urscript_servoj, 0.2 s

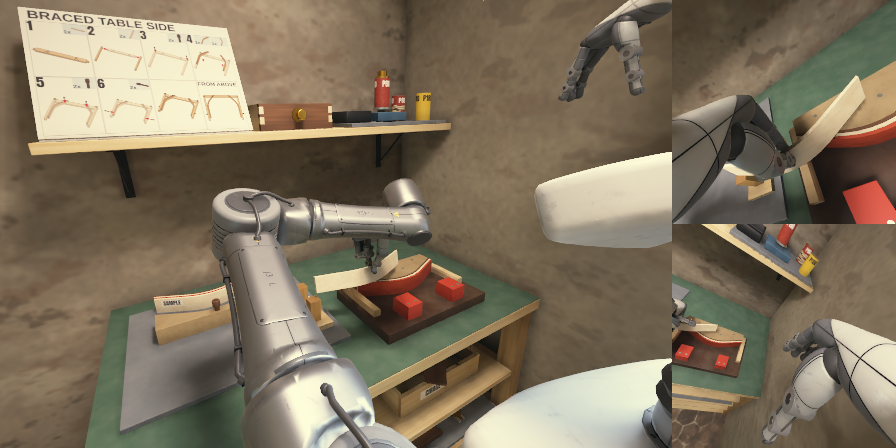R joints 137 79 -73 69 -80 112 -157, 469 -323 560, 0 0 -100, 100 0 0, 104, tips 9 -10 133, 25 112 135, 7 113 135, -11 113 131. L joints 104 40 -84 104 72 -94 110, 677 38 149, -1 2 -100, -90 -44 0, 0, tips 17 -43 133, 18 -58 136, 7 -48 68, -11 -46 60. Torso joints 592. Base. Camera -45 267 525, 93 -18 -32, -20 -98 -3
servoj([2.3926, 1.3763, -1.2789, 1.2069, -1.4028, 1.9530, -2.7343]) # right
rq_move(0) # right
set_thumb([0.009, -0.010, 0.133]) # right
set_index([0.025, 0.112, 0.135]) # right
set_middle([0.007, 0.113, 0.135]) # right
set_ring([-0.011, 0.113, 0.131]) # right
servoj([1.8075, 0.7049, -1.4735, 1.8223, 1.2654, -1.6443, 1.9239]) # left
rq_move(255) # left
set_thumb([0.017, -0.043, 0.133]) # left
set_index([0.018, -0.058, 0.136]) # left
set_middle([0.007, -0.048, 0.068]) # left
set_ring([-0.011, -0.046, 0.060]) # left
set_torso([0.592])
set_base([0.000, 0.000, 0.0000])

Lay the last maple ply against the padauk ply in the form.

servoj([2.3919, 1.3773, -1.2784, 1.2093, -1.4016, 1.9524, -2.7324]) # right
servoj([1.8339, 0.5605, -1.4687, 1.6880, 1.2809, -1.6626, 1.9505]) # left
set_thumb([0.022, -0.082, 0.111]) # left
set_index([0.028, -0.016, 0.108]) # left
set_base([0.000, 0.000, -0.0003])
